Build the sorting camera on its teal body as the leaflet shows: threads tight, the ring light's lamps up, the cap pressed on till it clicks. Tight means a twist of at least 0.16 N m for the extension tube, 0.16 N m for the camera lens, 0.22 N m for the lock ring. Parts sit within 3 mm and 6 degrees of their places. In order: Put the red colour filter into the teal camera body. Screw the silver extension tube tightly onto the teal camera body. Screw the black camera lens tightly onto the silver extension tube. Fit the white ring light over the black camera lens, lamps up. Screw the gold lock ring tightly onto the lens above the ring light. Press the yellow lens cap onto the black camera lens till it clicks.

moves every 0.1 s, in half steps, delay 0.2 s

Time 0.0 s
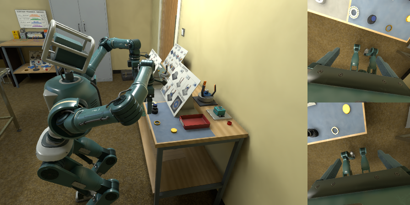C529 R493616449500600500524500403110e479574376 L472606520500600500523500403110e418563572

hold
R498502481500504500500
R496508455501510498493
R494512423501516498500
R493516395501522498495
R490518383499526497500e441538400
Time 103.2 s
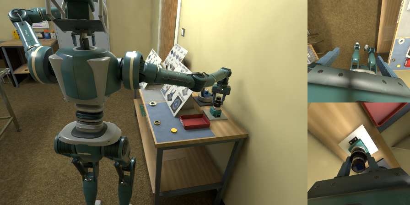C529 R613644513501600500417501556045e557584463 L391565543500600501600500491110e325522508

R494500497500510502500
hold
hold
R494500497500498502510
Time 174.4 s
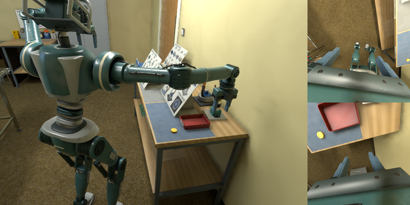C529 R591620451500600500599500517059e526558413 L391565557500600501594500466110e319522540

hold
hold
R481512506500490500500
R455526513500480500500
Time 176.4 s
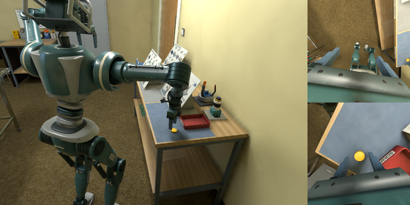C529 R532659467500600500544500590059e523555409 L391565556500600501594500465110e319522540

hold
hold
hold
R502500500
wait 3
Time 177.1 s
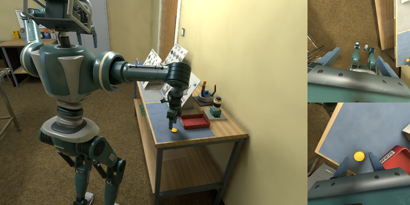C529 R532659467500600500545500589059e523555409 L391565556500600501594500466110e319522540

R511512495
R519524490
R513532492
R506532497
R502524500
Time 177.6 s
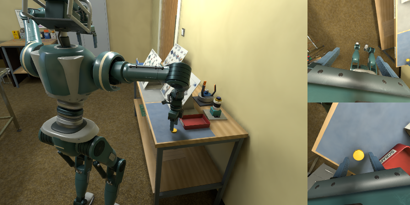C529 R535663466500600500545500589059e525557411 L391565556500600501594500465110e319522540

R500512500
R500506500
R500502500
hold
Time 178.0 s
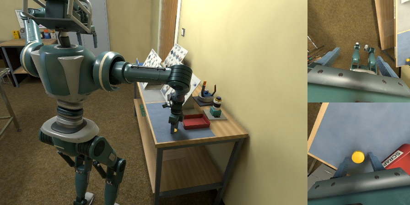C529 R535667466500600500545500589059e526559412 L391565556500600501594500466110e319522540

R500500500500500500460
R500500500500500500460
R500500500500500500460
R500500500500500500460
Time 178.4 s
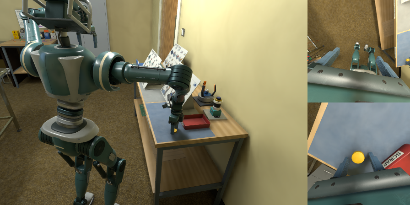C529 R535667466500600500545500589049e526559412 L391565556500600501594500466110e319522540

R500500500500500500460
hold
hold
hold
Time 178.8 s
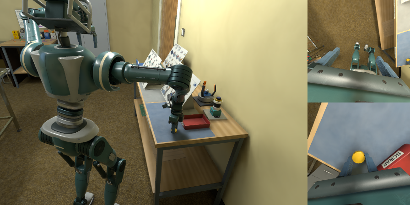C529 R535667466500600500545500589036e526559412 L391565556500600501594500466110e319522540

R500470500500502500500
R500436500500506500500
R502406498500510500500
R506388497500512500500e462460454
R520382496500514500500
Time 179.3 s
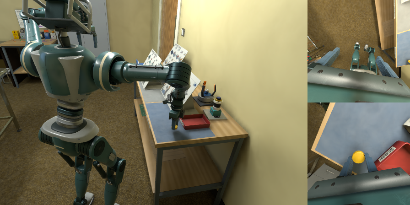C529 R536654465500600500549500587036e522552407 L391565556500600501594500466110e319522540

R535386492498516502500
R557396485498518502500
R576406481500520500500
R592424477500520500500
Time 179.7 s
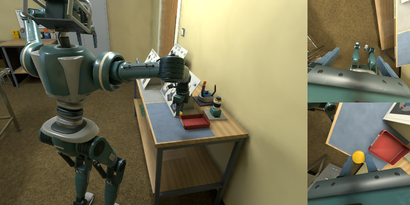C529 R543629464500600500559500581036e515546400 L391565556500600501594500466110e319522540

R608440473500522500500e516514512
R615462470500522500500e527526523
R617476470500520500500
R620486472500518498500
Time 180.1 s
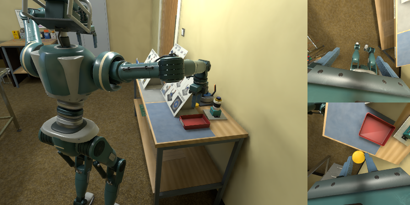C529 R566615458499600500571500570036e517548402 L391565556500600501594500465110e319522540

R616494472500518498500
R594500477500514498500
R566504482498510498500
R535504490
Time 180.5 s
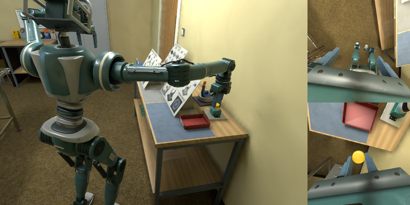C529 R589613453499600501580501560036e525557413 L391565556500600501594500465110e319522540

hold
hold
R500500500
B501499501
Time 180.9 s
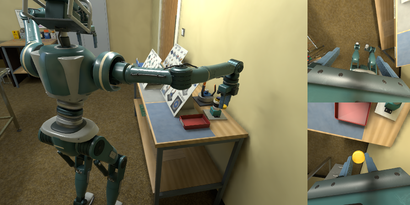C529 R594614451500600500581500559036e527560416 L391565556500600501594500466110e319522540

B505495509
B512488524
B521481539
B528475550
